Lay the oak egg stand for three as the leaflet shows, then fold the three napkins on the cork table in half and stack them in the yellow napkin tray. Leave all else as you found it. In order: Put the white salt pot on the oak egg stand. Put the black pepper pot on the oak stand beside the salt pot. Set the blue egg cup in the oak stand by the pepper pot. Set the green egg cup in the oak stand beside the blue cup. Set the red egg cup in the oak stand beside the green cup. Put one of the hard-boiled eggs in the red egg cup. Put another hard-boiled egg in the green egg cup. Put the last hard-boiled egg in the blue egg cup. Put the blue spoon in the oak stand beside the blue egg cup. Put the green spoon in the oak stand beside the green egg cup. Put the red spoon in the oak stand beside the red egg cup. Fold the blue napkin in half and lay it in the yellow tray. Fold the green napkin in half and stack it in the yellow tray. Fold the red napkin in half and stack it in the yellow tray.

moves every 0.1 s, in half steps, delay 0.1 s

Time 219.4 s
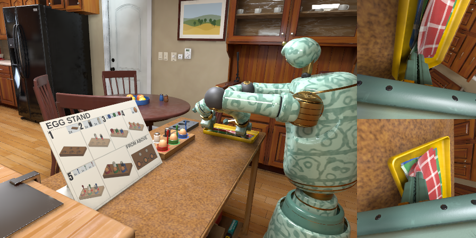C516 R555606585533572560534431564002e598543581 L599605562534572561535430562002e539540474

R499498495508500495500 L499500495508500495500
R500498496507500497500 L499498495507500497500
R499498497505500499500 L500498496504500498500
hold
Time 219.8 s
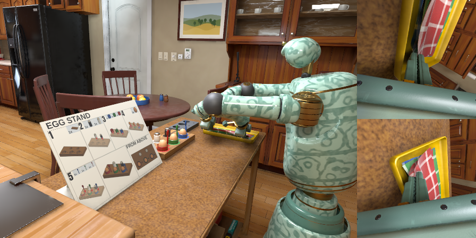C516 R554606584535569563532428561002e597544577 L599605561535568564533426559002e538544471

L500500500501500498500
hold
hold
R501498498500500500511 L503498499500500500511
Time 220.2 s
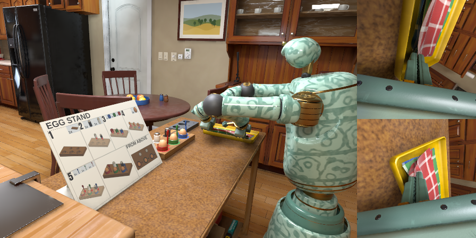C516 R554606584536568564532427560002e597544577 L598605561536567565533426558002e538544470

hold
hold
hold
hold
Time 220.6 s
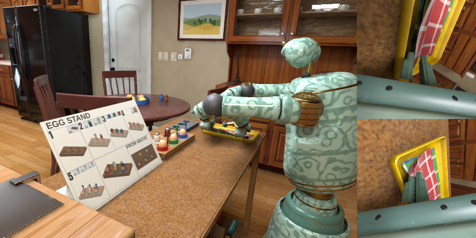C516 R554606584536568564532427560002e597544577 L598605561536567565532426558013e538544470

hold
hold
hold
R499494495 L499494495
R496486488 L496486488
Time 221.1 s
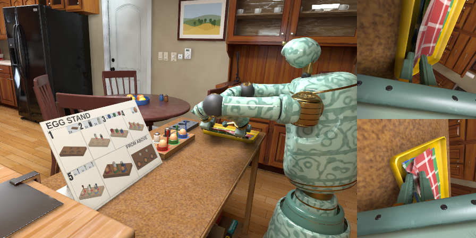C516 R554606583536568564532427560013e597544576 L598605561536567565532426558013e538544470

R491478483 L491480483
R491476480500500500503 L491476480500500500503
R491476480496500502500 L492476481496500502500
R491476483492500505507 L492476481492500505507
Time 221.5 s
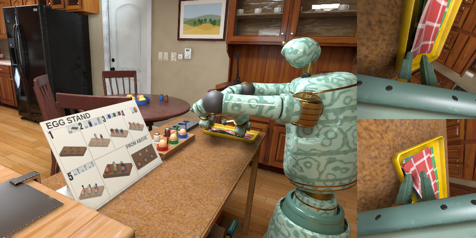C516 R552602580535568564532427560016e596542573 L597601558536567565533426559016e537541467

R492476486487500506500 L493476484489500507500
R493478489484500507506 L495476485485500510506e515424518
R493478489483500509500 L497478486482500510500
R493478489482500510507 L497476486480500509507
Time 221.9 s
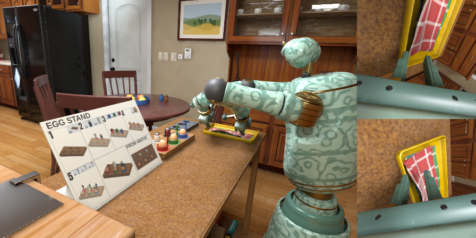C516 R550597577532575557535434567029e597539574 L595597554532574559537433565029e538529467

R494478487482500510500e507490527 L497476486481500508500
R491478488482500510506 L497476486483500509506
R493478489483500509500 L497478486483500509500
R493478489484500507504 L496478488483502509505
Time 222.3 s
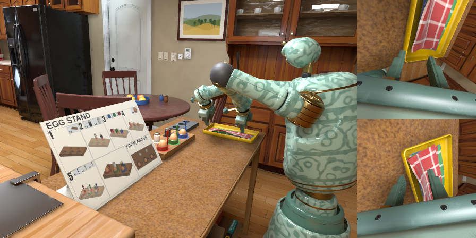C516 R548592574526585546540447575042e599535581 L594592551526584548541446574042e544512471

R494480490486502508500 L496478488486502508500
R494484490489502507503 L497482489488500509503
R495486492490500506500 L499484490489500507500
R497488493491500504500 L500488493491500504500
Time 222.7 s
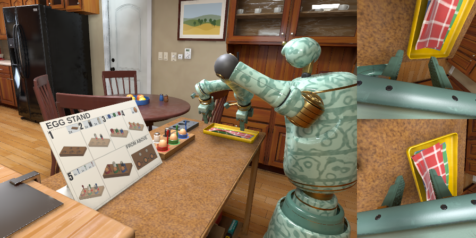C516 R547589573522590539543455579049e600533583 L593588549522589540544454578050e546507472

R498492496493500503500 L500492496
hold
hold
hold
R504500500498494499503 L499496495497500501500
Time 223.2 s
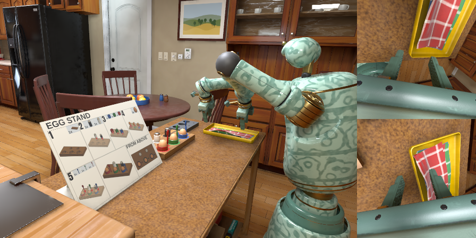C516 R546588572521591535543459580049e600533584 L593587548521590537544457579050e547505472

R509502501496488500504 L497494486496500502505
R512502500494484499500 L494492483495500504500
R514502499492482498503 L495490481493498503504
R516502500492478498500 L494488475493498503500
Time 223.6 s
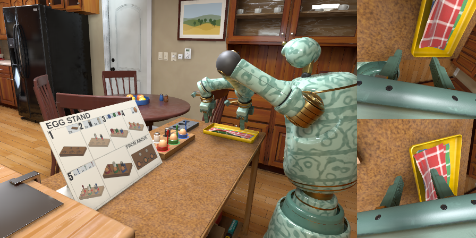C516 R548588572518592534537461584053e601533587 L592586546519592535545460580055e548504471

R516504500490474497503 L493488473493498503504
R518504501489472496500 L492486470491500504500
R518504501489470496504 L492486467491500504505
R521504501488470497500 L492486467491498504500
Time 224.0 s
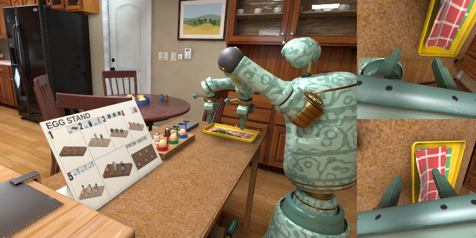C516 R551589572514594531521467592059e605535594 L590584541517594531545465582063e548501467

R522504499486470496503e519526535 L490484466491498504504
R521506501487470495500 L492484467491498504500
R521508501489468496503 L492484467491500504505
R521506501489468496500 L492484467491498504500
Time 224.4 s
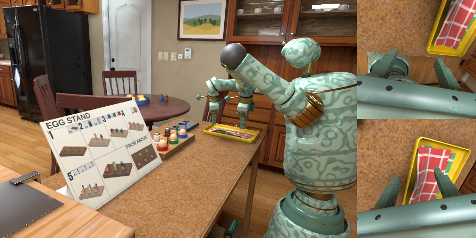C516 R555590573510596525499475597066e608540601 L588581534514596525545471585072e549498462

R521504501489470496503 L492484467490498506505
R521506501489470496500 L492486467490498506500
R521506501489470496504 L492486467491500504504
R521508501487470495500 L492486467491500504500
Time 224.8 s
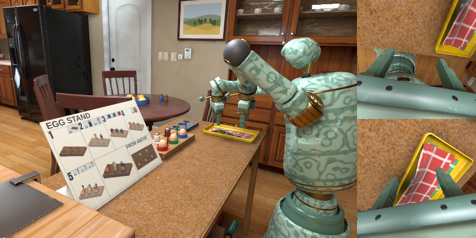C516 R559591573507598518476484596072e612544606 L586578527510598519544478587082e551494457

R519508500486470496500e519534516 L490484466491498504505
R521510501488470497500 L492484467491498504500
R521510501491470499500 L493486468491498504504
R521510501493468500500 L493486465491498504500e497504477
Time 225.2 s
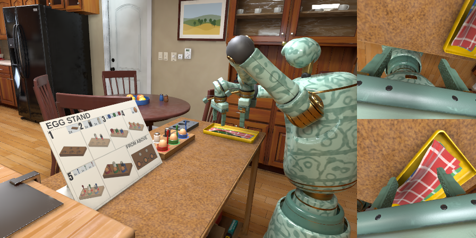C516 R563593573506599511455493589076e617551610 L584575520508599513544485588091e553492452

R521512501493468500503 L493484465492498505504e490514473
R521514501493468500500 L493486465493496503500
R521514501493468500500 L493486465493496503505
R521512501492468502500 L493484468492498505500e503500476
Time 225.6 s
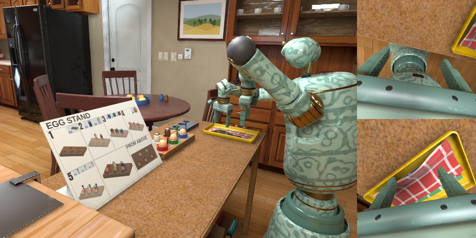C516 R567595573503600506436497577079e621557613 L582572513505600508543491590099e552493446

R519512500493470500500 L495486469491498504503e495508481
R516514500495474501500 L496488472492498502500
R514512499495476501500 L495490474495498501500
R514510499495480501500 L497490477496498502500
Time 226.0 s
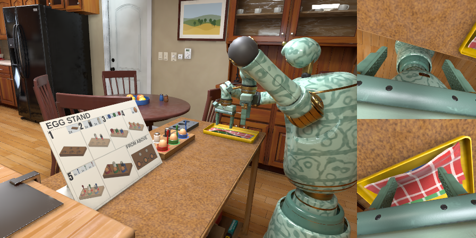C516 R571599574501600501420500560079e627565615 L580569506502600503541497591107e553493440

R512508500496484500500 L497490482496498502503e499504486
R509506501497488501500 L497494486e497506489
R507504500497490501500 L497496489497500501500e500502493
R504502500500494500500 Le502498497
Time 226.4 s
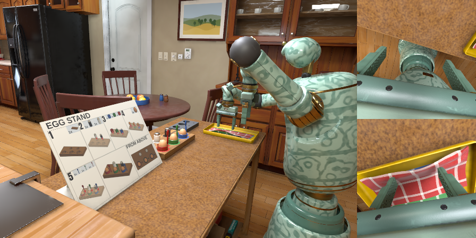C516 R573600574500600498414501550079e629568615 L579567503501600501540499592110e553494437

hold
hold
hold
R501508498
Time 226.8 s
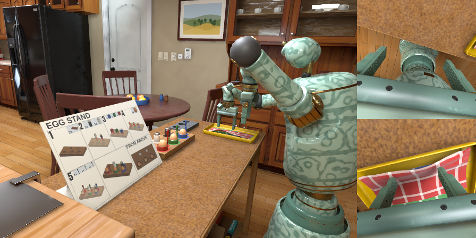C516 R574601574500600499413501549079e629568615 L579567502501600500540500592110e553494437

R501516498
R501524498
R501524498
R500524496
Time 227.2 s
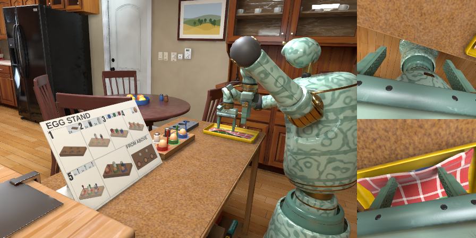C516 R574604574500600499413501549079e629570614 L579567502501600500540500592110e553494437

R500522496
R499520497
R499516497
R499512497
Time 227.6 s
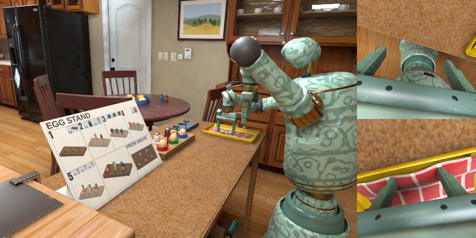C516 R573609573500600498413501549079e630574613 L579567502501600500540500592110e553494437

R499510497
hold
hold
hold
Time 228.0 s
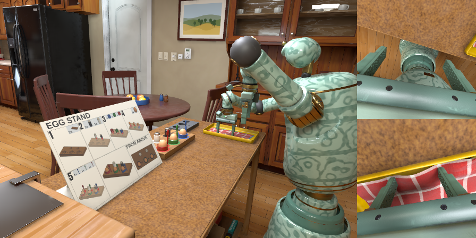C516 R573611573500600499413501549079e631576612 L579567502501600500540500592110e553494437

hold
R502492501
R502482501
R500472500
R500468500
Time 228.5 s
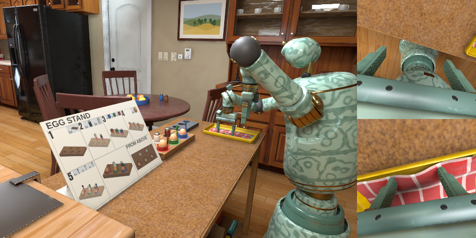C516 R573608573500600499413501549079e630574613 L579567502501600500540500592110e553494437

R503462499
R504458500
R511452502500502500500e496462514
R519450504500506500506e503460518
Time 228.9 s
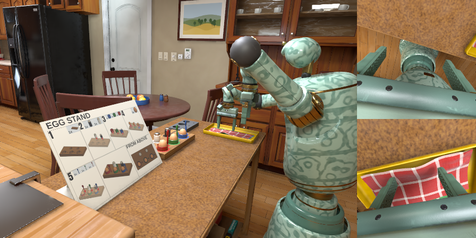C516 R574599573500600499413501549079e629566616 L579567502501600500540500592110e553494437

R531452507500514500500e513456524
R543454510498520499509e524452530
R555454514498524499500e537452536
R562454516498526499505
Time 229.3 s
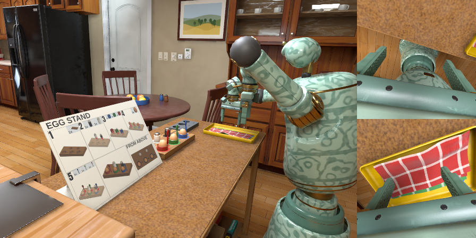C516 R582590575500600498420501560090e634556622 L579567502501600500540500592110e553494437

R566454518501528498500
R567454517501528498504
R564454517498526499500
R561458515498524499504
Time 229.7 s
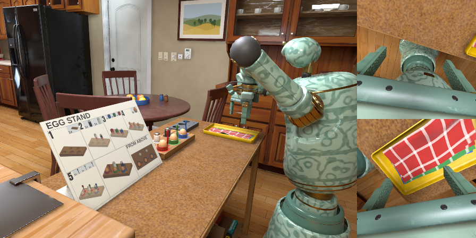C516 R596580579500600499433501574099e645545629 L579567502501600500540500592110e553494437

R556462515499524497500
R551464512499522497503
R545468511498518499500
R540472510500516500500
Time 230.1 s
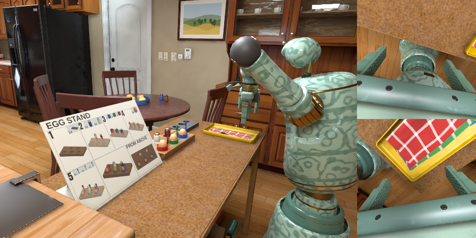C516 R606573582500600498445501583106e655538632 L579567502501600500540500592110e553494437

R536476510501514498500
R533478508501512498504
R526480506498510499500
R521484503498510499500
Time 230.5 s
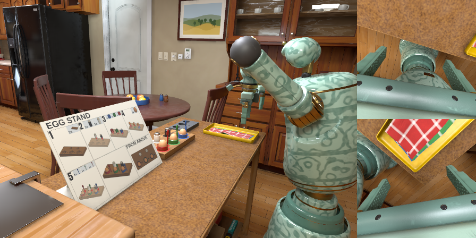C516 R612569583500600499452501588110e661534633 L579567502501600500540500592110e553494437

R512492503
hold
hold
hold
